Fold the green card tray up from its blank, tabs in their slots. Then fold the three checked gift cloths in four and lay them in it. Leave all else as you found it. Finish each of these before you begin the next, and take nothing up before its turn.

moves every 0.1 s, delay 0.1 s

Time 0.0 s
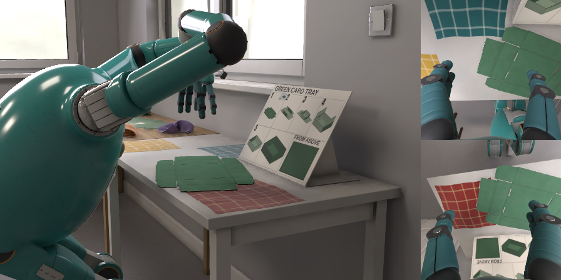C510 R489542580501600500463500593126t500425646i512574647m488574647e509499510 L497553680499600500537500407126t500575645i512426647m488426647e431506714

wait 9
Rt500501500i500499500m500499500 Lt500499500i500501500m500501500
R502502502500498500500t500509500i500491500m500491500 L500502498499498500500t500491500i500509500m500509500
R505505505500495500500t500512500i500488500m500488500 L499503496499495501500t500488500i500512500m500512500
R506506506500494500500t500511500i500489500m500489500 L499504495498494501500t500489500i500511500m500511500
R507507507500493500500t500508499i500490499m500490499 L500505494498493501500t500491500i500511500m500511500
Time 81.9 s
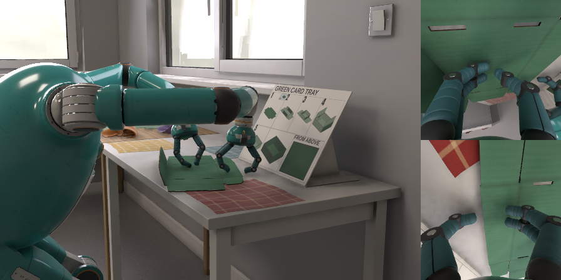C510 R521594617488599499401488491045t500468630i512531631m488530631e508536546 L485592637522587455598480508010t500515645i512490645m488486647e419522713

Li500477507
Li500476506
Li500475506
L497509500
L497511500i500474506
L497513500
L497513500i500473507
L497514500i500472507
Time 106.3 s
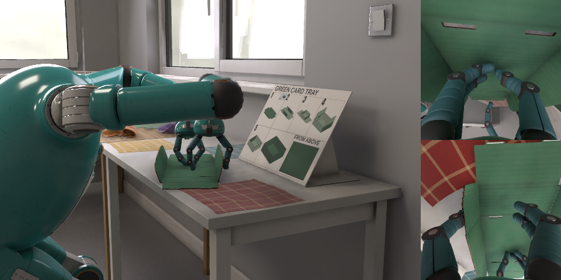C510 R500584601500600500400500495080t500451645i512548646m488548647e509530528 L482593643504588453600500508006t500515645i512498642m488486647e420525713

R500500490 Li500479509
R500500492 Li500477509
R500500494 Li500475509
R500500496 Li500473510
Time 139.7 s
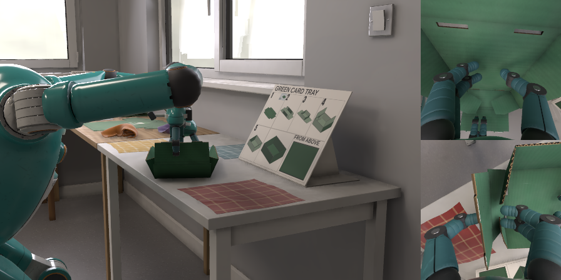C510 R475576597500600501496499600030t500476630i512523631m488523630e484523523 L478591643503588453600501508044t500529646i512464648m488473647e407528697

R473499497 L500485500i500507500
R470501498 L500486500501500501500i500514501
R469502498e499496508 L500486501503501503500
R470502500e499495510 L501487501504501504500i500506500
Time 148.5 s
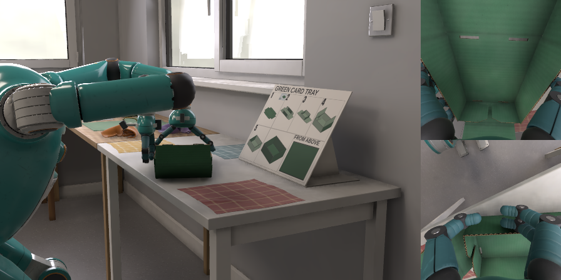C510 R452586618500600500495500600030t500476630i512523631m488523631e480527549 L477587647498599486600502505126t500602626i512398629m488401631e413519692

Lt500495503i500504503m500500501
Lt500495503
Lm500502502
Rm500500499 Lt500499502m500503502
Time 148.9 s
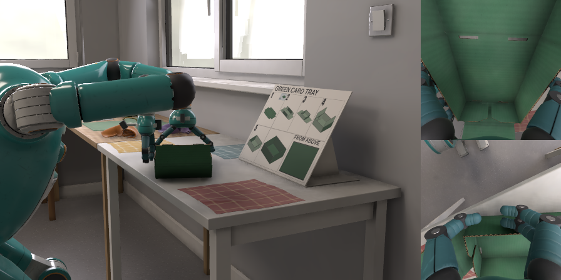C510 R452586618500600500496500600030t500476630i512523631m488523631e480527549 L477587647499599486600502505126t500599627i512399630m488400631e413519691

L501501500
L502501500t500499502
Lt500497502i500503502m500502501
Lt500497502i500504503m500503502
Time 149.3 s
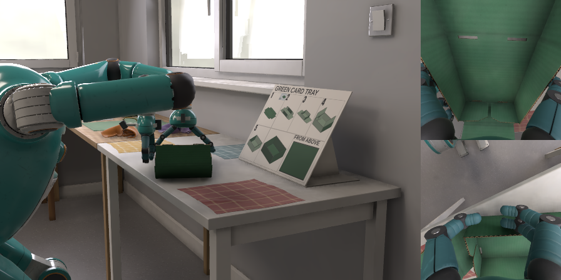C510 R452586618500600500496500600030t500476630i512523631m488523630e480527549 L477587647498599486600502505126t500599629i512400630m488402632e413519691

hold
Lm500503502
hold
hold
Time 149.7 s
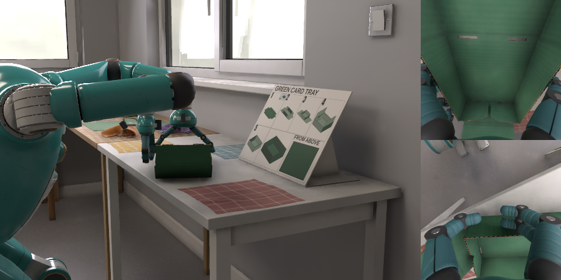C510 R452586618500600500496500600030t500476630i512523631m488523630e480527549 L477587647498599486600502505126t500598629i512401631m488403632e413519691

Li500503502
hold
Lm500502502
Lm500503502
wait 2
R497498495
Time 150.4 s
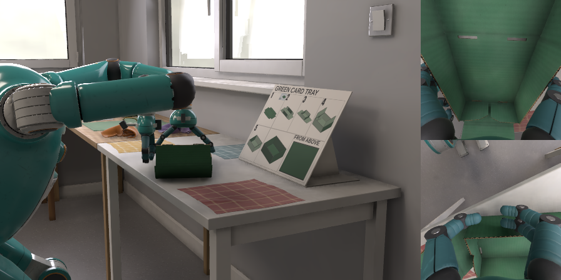C510 R452586618500600500496500600030t500476630i512523631m488523630e480527549 L477587647498599486600502505126t500598629i512403632m488404633e413519691

R494495489500499500500 Lt500498502
R493493484e503491488
R494492482
R496491480 Lt500497502i500503502m500503502
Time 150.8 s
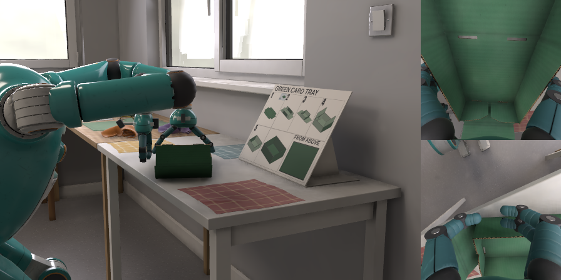C510 R450584614500600500495500600030t500476630i512523631m488523630e481525546 L477587647498599486600502505126t500598629i512403632m488405633e413519691

R498489477
R501487475
R504487475 Lm500503502
R511489477
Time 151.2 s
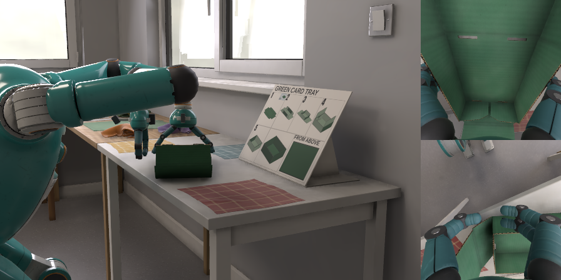C510 R449579604500600500495500600030t500476630i512523631m488523630e483522538 L477587647499599486600502505126t500597630i512403632m488405633e413519691

R518491480
R523494486 Lt500499501
R526498492 Lm500503502
R529500497
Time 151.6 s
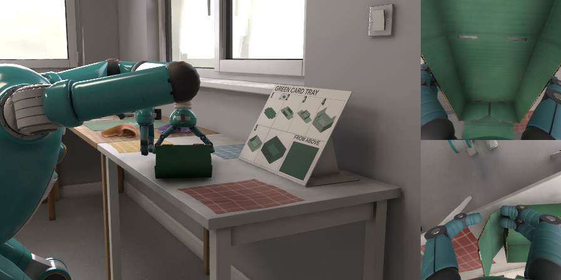C510 R456575596500600500495500600030t500476630i512523631m488523630e484521527 L477587647499599486600502505126t500596630i512403632m488405633e413519691

R530500499
R529501501
R528501504e501498497 Lm500503502
R525501506e500497501 Li500503502
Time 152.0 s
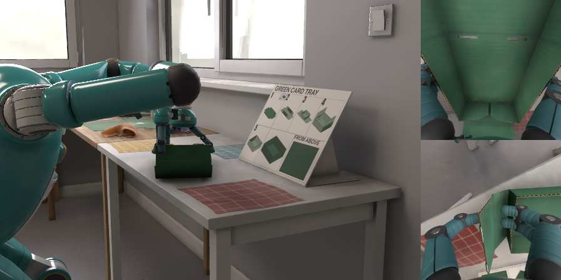C510 R468575595499600500495500600030t500476630i512523631m488523630e484522522 L477587647499599486600502505126t500597630i512403632m488405634e413519691

R522500507e500501503
R518500506
R515499505
R508499503 Lm500503502
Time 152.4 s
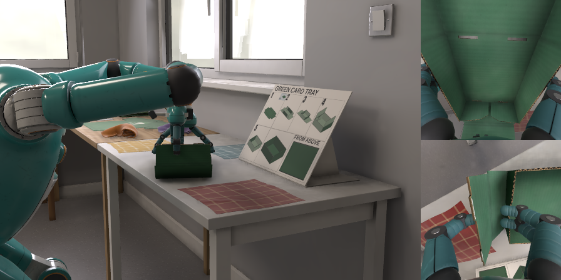C510 R478575597499600500495500600030t500476630i512523631m488523630e484522523 L477587647498599486600502505126t500597630i512404633m488406634e413519691

R503500502
hold
Li500502501
hold
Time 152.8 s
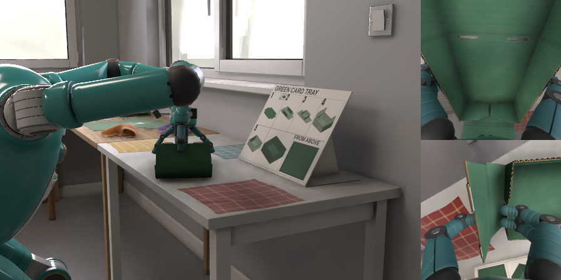C510 R480575598500600500495500600030t500476630i512523631m488523630e484523524 L477587647498599486600502505126t500597630i512404633m488406634e413519691

R500500503
R501499506 Li500501501m500504502
R501498508
R501498510 Lm500503502
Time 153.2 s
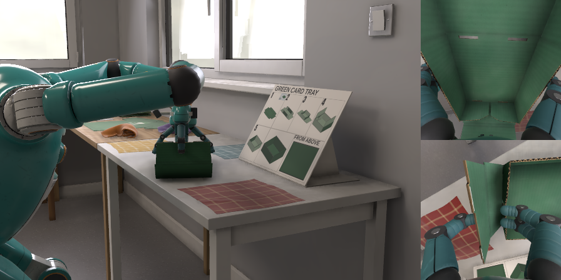C510 R480575600500600500495500600030t500476630i512523631m488523630e484522526 L477587647498599486600502505126t500597630i512405633m488407634e413519691

R500498511500501499500 Lt500498502i500502502m500503502
R500498512
R500498513
R500497513 Li500503502
